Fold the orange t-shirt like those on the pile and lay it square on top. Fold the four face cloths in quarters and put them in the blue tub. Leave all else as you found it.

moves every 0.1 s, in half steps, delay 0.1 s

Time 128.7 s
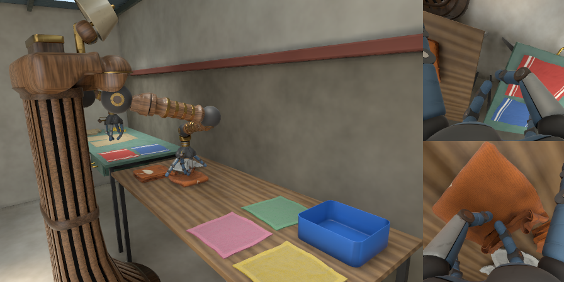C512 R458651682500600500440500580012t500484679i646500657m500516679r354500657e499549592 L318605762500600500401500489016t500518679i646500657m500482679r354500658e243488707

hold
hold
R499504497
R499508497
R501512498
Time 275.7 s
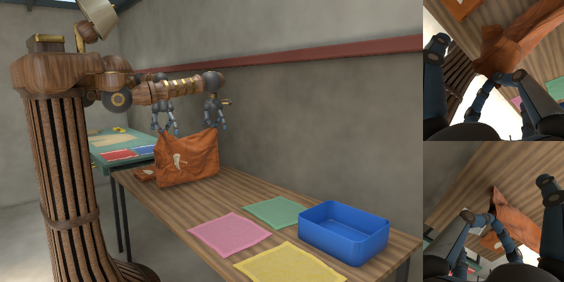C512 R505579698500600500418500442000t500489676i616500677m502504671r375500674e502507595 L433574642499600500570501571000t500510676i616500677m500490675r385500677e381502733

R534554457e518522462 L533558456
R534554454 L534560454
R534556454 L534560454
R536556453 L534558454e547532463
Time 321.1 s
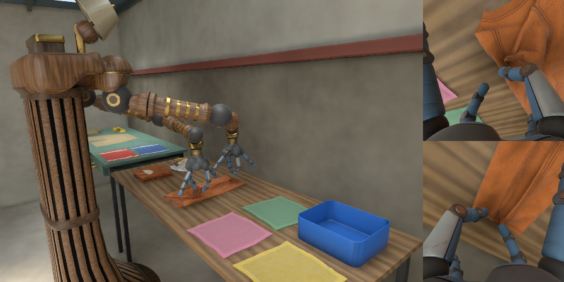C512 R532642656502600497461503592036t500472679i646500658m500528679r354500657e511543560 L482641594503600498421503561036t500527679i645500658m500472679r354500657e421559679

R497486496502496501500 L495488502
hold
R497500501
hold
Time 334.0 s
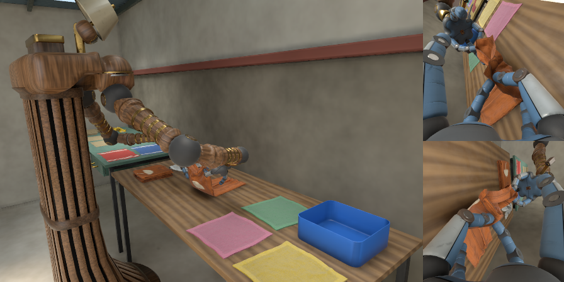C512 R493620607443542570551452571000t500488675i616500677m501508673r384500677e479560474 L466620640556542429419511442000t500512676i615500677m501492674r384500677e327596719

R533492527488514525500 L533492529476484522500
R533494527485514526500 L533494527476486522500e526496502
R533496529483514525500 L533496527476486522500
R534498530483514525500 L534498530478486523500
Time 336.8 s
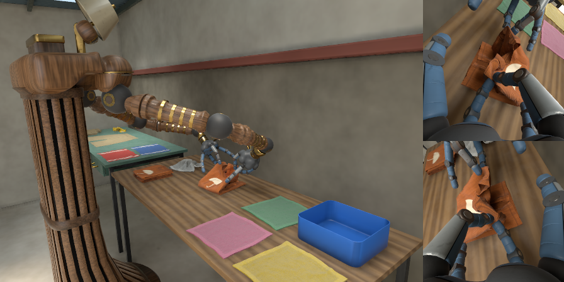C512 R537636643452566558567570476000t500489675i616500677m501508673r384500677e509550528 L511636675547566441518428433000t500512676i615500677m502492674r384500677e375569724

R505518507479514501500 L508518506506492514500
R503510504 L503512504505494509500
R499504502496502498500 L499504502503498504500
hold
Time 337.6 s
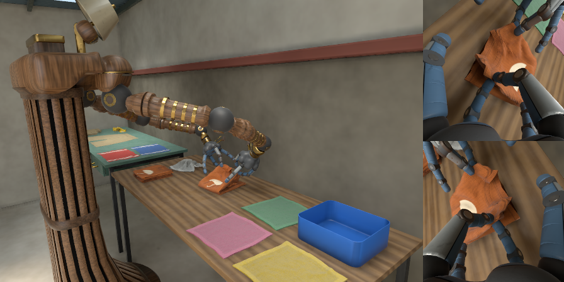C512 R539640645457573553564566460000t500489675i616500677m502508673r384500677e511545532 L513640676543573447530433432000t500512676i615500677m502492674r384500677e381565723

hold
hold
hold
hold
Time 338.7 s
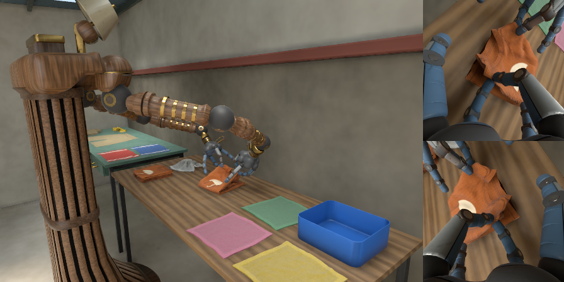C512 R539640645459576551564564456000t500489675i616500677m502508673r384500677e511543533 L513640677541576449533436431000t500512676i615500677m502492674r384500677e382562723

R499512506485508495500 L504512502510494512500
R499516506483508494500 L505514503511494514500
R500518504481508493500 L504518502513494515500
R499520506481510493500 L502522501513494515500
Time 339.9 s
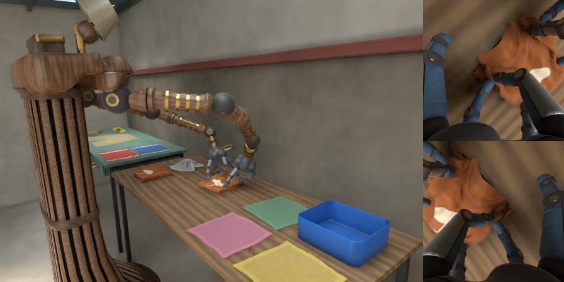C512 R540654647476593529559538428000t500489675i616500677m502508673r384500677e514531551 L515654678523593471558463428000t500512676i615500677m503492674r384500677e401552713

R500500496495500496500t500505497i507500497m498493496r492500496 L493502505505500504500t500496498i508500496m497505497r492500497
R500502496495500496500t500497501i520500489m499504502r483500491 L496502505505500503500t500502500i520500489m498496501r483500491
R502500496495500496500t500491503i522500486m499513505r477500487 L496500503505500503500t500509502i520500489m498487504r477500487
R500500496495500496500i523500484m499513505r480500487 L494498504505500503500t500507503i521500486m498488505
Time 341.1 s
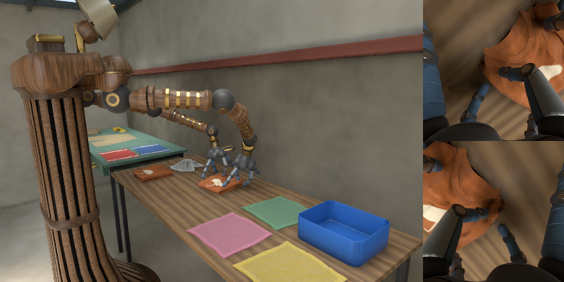C512 R543654645485597519561524425035t500473679i646500658m500527679r358500661e514527555 L513654681516597481561475425035t500528679i644500659m500473679r355500658e405548710

Rt500496500r497500497 L496500503504500502500
Li503500497
hold
Rr497500497
Rt500498500m500502500r497500497 L498500499t500501500m500499500
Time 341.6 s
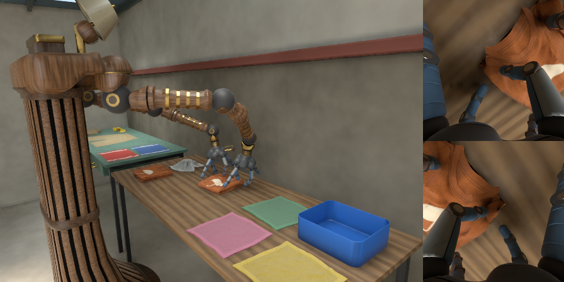C512 R543654644486597517561522424043t500468679i646500658m500532679r360500663e514527555 L512654682514597483561477424044t500532679i644500660m500468679r354500657e406548709

R492500503496500498500r497500497 L500498496504500502500
R488498507494500495500r497500497e498496517 L500498491506500505500m500499500
R486498511492500494500e498498519 L501498489508500506500
R487500509492500494500e498502519 L501500489508500506500
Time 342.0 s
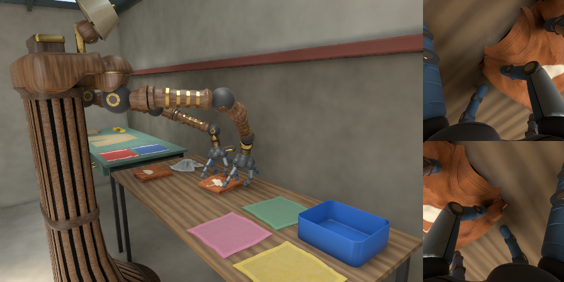C512 R542654645488598514562519424047t500467679i646500658m500533679r362500665e514526557 L513654681512598485562481424046t500533679i644500660m500467679r354500657e408547707

R490506506 L499508493
R495510502r494500495 L499512497
R496518498 L497518501
R498520499e498530499 L497520501
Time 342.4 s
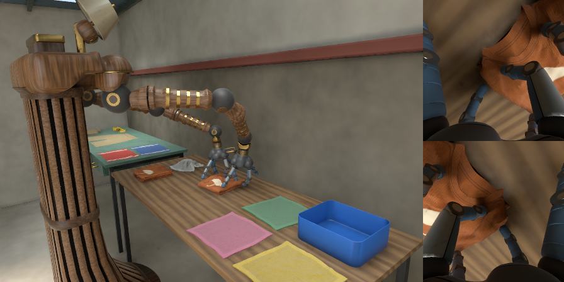C512 R541656646490599512562515423047t500467679i646500658m500533679r362500665e513526559 L513656680509599488562485423046t500533679i644500660m500467679r354500657e411547704

R498518499r495500496e498534495 L497520501
R498514499t500503500m500497500r493500494e498530495 L498514499t500499500i502500498m500501500
R497508501t500505498i499500501m500493497r495500495 L499506497t500496498i501500499m500506498r502500502
R496504505502498501500t500510496i495500504m500486495r501500500 L500506496499500497500t500491496i498500501m500511495r506500505
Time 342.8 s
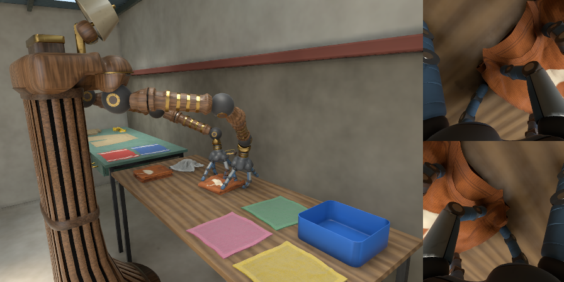C512 R541659646490599512562515423045t500467679i646500658m500532678r357500660e513532558 L513659680509599488562485423045t500532679i643500660m500468678r354500657e411549703

R496504505t500515493i492500507m500479490r506500505 L502504496497500496500t500486493i496500503m500519491r508500506
R495502502502500501500t500514493i492500507m500481490r508500506 L502502496496500498500t500487494i493500506m500517491r508500506
R494502504504500502500t500514493i492500506m500482490r508500506 L500500496496500498500t500488495i494500504m500516492r508500506
R495500502504500502500i492500506m500489495r508500506 L500500496497500496500t500491496i495500503m500512494r508500506
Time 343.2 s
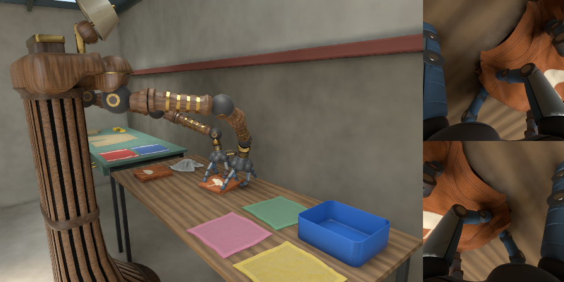C512 R540659647489599513562517424010t500482672i639500664m500511669r362500664e513533557 L514660679511598486562483423013t500519673i635500667m500486670r362500664e411550703

R496500503504500502500t500506498i492500506m500494498r508500505 L500500496495500496500t500493497i496500503r508500505
R496500505504500502500t500506499i492500505m500496499r508500505 L499500497t500494498i492500505m500507498r508500505
R496500505505500504500t500508497i494500504m500494498r508500505 L499500497495500496500t500494498m500506498r508500505e498500504
R496500503505500504500t500512496i498500501m500491497r508500505 L501500498495500496500t500492497i497500502m500508497r508500505
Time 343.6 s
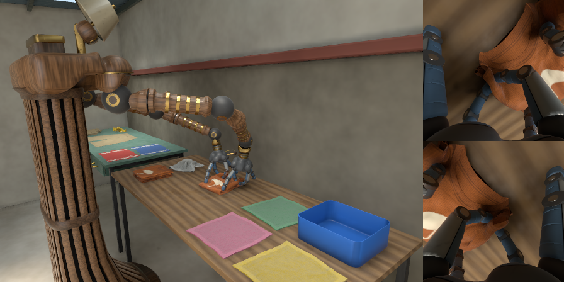C512 R539659648487598516562521424001t500485673i628500671m500506667r371500670e513535556 L514659678513598484561479424002t500514672i628500672m500493668r371500670e410551703

R495502502505500503500i497500502m500491498r509500505 L501500498495500496500t500489496i498500501m500510496r509500505
R494502504507502504500t500513495m500490497r508500504 L500502496494500495500t500488495i498500501m500511496r509500504
R494502504506502505500t500512495m500491498 L500502496492500494500t500486494i499500501m500513494r508500504
R494502504506500505500t500511496i499500500m500492498r506500503 L502502496494500495500t500485493i498500501m500514493
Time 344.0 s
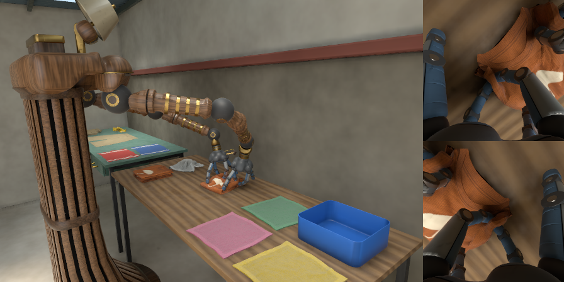C512 R539659648484597520561526425000t500486676i625500673m500506671r379500675e513537553 L515659677516597479561474425001t500514675i624500674m500494670r379500674e408551705

R496504505r505500502 L502502496t500484492i499500500m500515492r505500503
R496504505502500501500t500513492m500487493 L502502496499500497500i502500499m500516490r504500502
R493504505t500517489i497500501m500482488 L500504496t500484490i500500499m500517489
Ri495500502 L500506496i498500501m500518488
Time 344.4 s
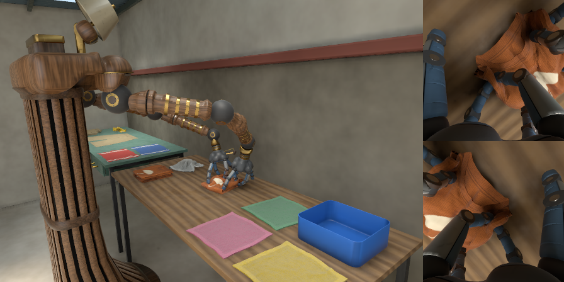C512 R538659649481596522560529426000t500487677i624500673m500507674r382500676e512539552 L516659677518596477560471425000t500512677i625500673m500492673r382500676e407553706

Rm500481487 Li500500499
Ri495500502 L499504497i497500501
Rt500517489i495500502
L498504499501498498500i494500503
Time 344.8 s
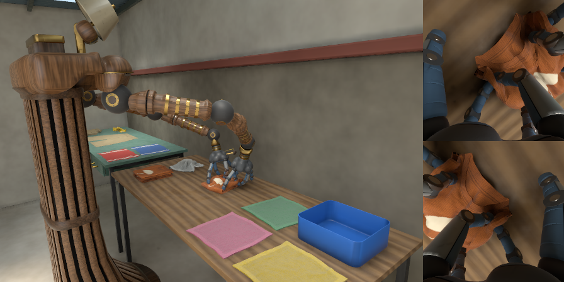C512 R538659649481596522560529426000t500487677i618500676m500507674r383500676e512539553 L516659676518596477560471425000t500512677i622500674m500492673r382500676e407553705

Ri498500501 Li494500502
Li495500502
hold
L499504497
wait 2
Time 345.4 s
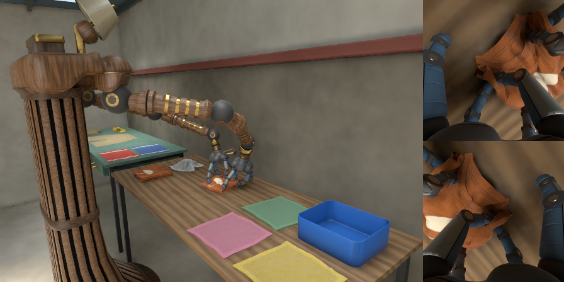C512 R538659649481596522560529426000t500487677i616500677m500507674r383500676e512539553 L516659676518596477560471426000t500512677i615500677m500492673r382500676e407553706

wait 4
R497490501504498500500 L498490499498502495500
R498476499510494503500 L497476501495506491500
R499466497512492503500 L496466503495508488500
R499462497513488504500e500500473 L495460502493510488500
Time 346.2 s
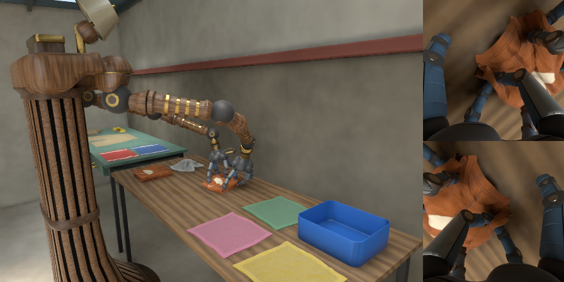C512 R538657649480595525562532428000t500487677i616500677m500507674r384500676e513539550 L516657676520595475558468425000t500512677i615500677m500492673r383500676e405553708

R499462497516486503500e499502470 L494460504492514485500
R500466496516486503500 L494464504492516485500
R498468495516484503500 L492470503494516484500
R498470495519482502500 L493472501494516484500
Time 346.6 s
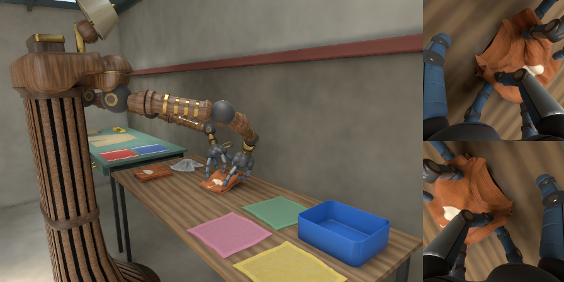C512 R538649649474591532567541438000t500487677i616500677m500507674r384500677e512539543 L515648677527591468546458422000t500512677i615500677m499493673r384500677e398552715

R498474495519484502500 L493474501493518483500
R496478494516484503500 L491478500493516483500e475514519
R495484496514486503500 L492484498494514486500
R496490494514486503500 L493488501495514487500
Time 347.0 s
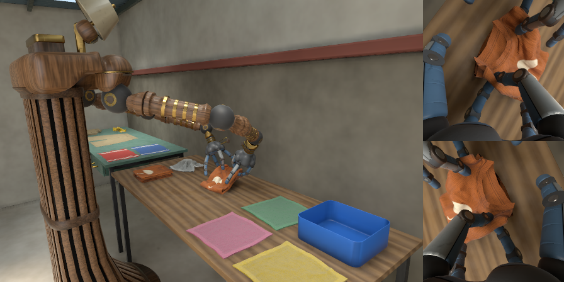C512 R538643648468586540573549453000t500487677i616500677m500507674r384500677e511543536 L514643676534585460530450419000t500513677i615500677m499493673r384500677e392554720

R495494496513488502500 L494494499496512489500
R495498497511492501500 L494498499495508491500
hold
hold
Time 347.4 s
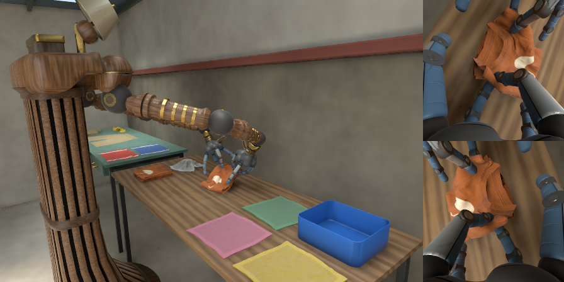C512 R537641647463581545576554465000t500487677i616500677m500506674r384500677e510548533 L514641676537581455519446418000t500513677i615500677m499493673r384500677e388557722

R498498499
hold
hold
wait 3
R498494499504496500500 L496494500498504495500
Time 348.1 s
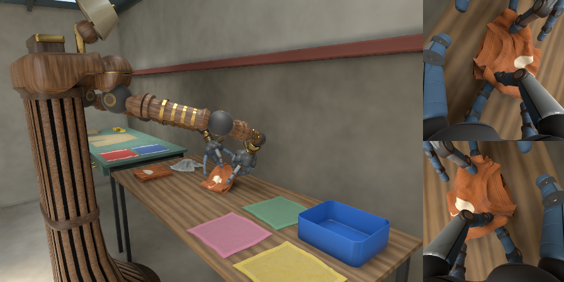C512 R537641647463581546576554465000t500487677i616500677m500506674r384500677e510548532 L514641676537581454519445418000t500513677i615500677m499493673r384500677e387557722

R498486499508494502500e497504496 L496486500498506490500
R496480498511494501500e499504493 L494482499496506489500
R495478497513492500500 L493478496496508489500
R494476495515490501500 L492476498495510487500
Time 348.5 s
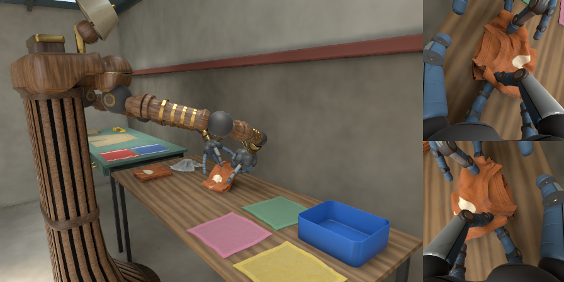C512 R537637647461578549578557472000t500487677i616500677m500506674r384500677e510548531 L513638676540578451512443419000t500513677i615500677m499493673r384500677e385559724

R492474494514490503500 L490472497494510484500
R489470495517490502500 L488470497494510484500
R487468494517490502500 L486466497494510484500e472512511
R486462491519490502500 L483464494494510481500e468516511
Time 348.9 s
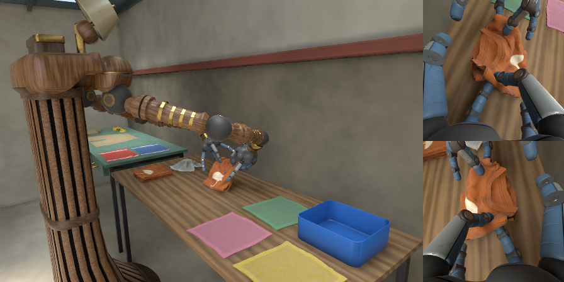C512 R535631646456571555579560485000t500487677i616500677m500506673r384500677e508552526 L511631675545571446499440420000t500513677i615500677m499493673r384500677e379562726

R485460490519488502500 L482460496494512479500e464520509
R482456491520488501500 L478456496494512481500e463522508
R476452490520488501500 L474452494494512481500e462518510
R467442491520490501500 L464444496495510482500
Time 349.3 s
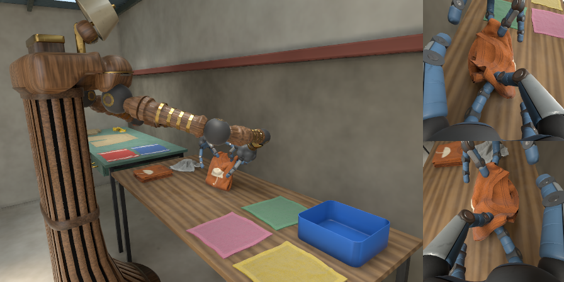C512 R532622644451563561579562500000t500487677i616500677m500506673r384500677e506554521 L508622674550562439484438423000t500513677i615500677m499493673r384500677e371565729

R454434493518492500500e490498462 L453434497497508483500
R444430497519492498500e489496459 L441432498497510483500
R435436502519490498500 L435436502497510483500
R431452504516492499500 L432452507498508486500
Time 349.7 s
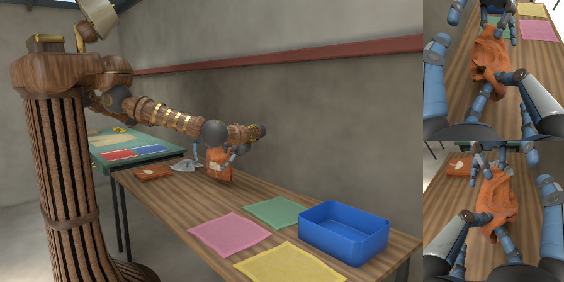C512 R522607643448555565579559514000t500487677i616500677m500506673r384500677e503554511 L497607673553554435470440425000t500513677i615500677m499493673r384500677e358566733

R430468506512494499500 L431468509497508488500
R429478512506496501500e491506482 L427480513497506492500e431514509
R424484519504498502500e496500489 L424486519
R420486523e497498492 L421488526500502500500
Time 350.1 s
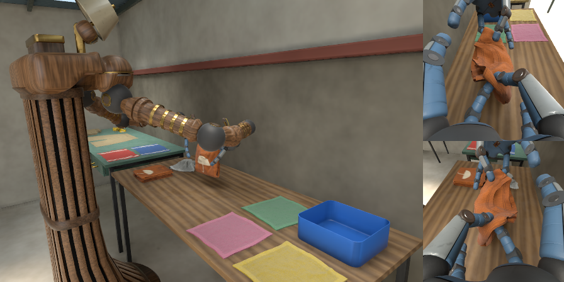C512 R506600646446550567579558521000t500487677i616500677m500506673r384500677e500556505 L482600675555550433463443427000t500513677i615500677m499493673r384500677e342570736

R416488526e499500497 L415490528500504500500
R412490530503498499500e503498504 L413490533
R407492535 L411492537498504499500
R406492537 L407494539
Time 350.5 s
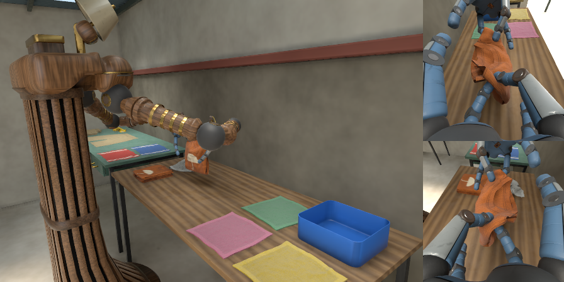C512 R488598652445550568579557522000t500487677i616500677m500506673r384500677e500555503 L464597682555549432461443427000t500513677i615500677m499493673r384500677e324570738

R408492538 L407496541e412504488
R406494537503500499500 L407496541500502500500e415498487
R406496537 L407498541500504500500e418500482
R409498536 L408500538e423502480
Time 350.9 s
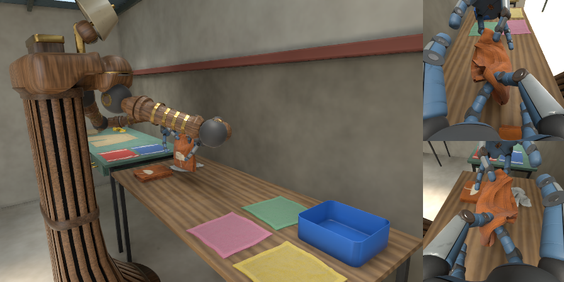C512 R468596660446549568579557522000t500487677i616500677m500506673r384500677e503553508 L444596691555548432460444428000t500513677i615500677m499493673r384500677e304572735

R412498535 L411502537e426500477
R414500531 L414502534500502500500e429498477
R417500529 L415502532
R418502527503502499500e524454561 L416504530
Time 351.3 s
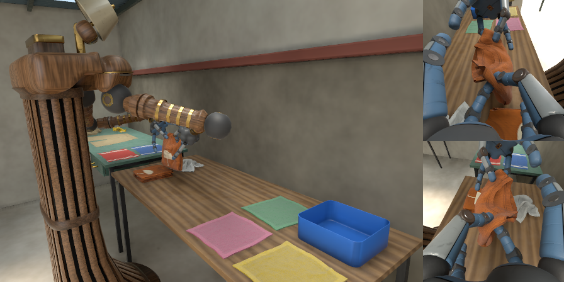C512 R449596668446549568579557522000t500487677i616500677m500506673r384500677e507548518 L425595698555548432459444428000t500513677i615500677m499493673r384500677e287572729

R420502528e526442570 L419504529499504502500
R421502526e523438580 L421504530
R423502525 L423504529
R424500523 L424504528
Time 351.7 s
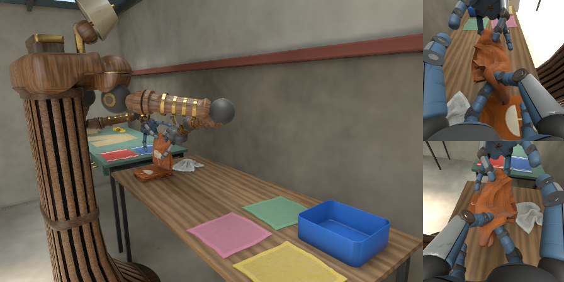C512 R431596674446549569580556522000t500487677i616500677m500506674r384500677e512536533 L408596705554548431458444429000t500513677i615500677m499493673r384500677e273572722

R427502522 L428504525
R434502521 L433504523
R438502521e480582537 L438504523e462486482
R441504520e479570539 L440504522
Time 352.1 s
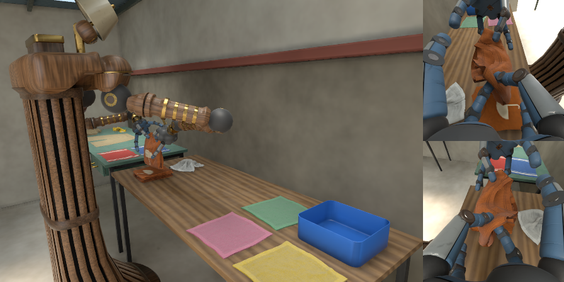C512 R416597679446549569580556522000t500487677i616500677m500506674r384500677e511547544 L393596710554548431458444429000t500513677i615500677m499493673r384500677e262572715

R444504519e476566540 L443504521
R447504517e475560537 L447506521
R452506517e475554537 L452508517
R455510514e477546533 L457510515
